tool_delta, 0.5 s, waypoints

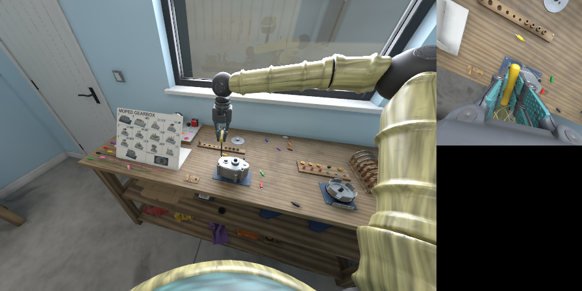R 16 390 569, -1 100 1, 99 1 -10, 15. Base. Camera 618, 0 62 79, 100 0 0

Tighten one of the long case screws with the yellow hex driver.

R499501506500500500485 B500500500
